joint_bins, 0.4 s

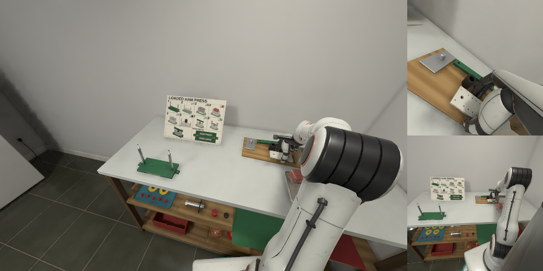R joints 35 19 100 9 30 -36, 623 -347 30, -2 -5 -100, 94 -35 0, 67, tips 22 22 177, 33 111 178, 9 111 178, -14 57 94, -31 55 85. Torso joints 403. Base. Camera 29 151 625, 81 -4 -59, -5 -100 0

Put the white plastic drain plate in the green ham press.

128 127 127 127 129 128 100 128 133 128 128 123 128 128 122 128 128 128 128 128 128 128 128 128 128 128
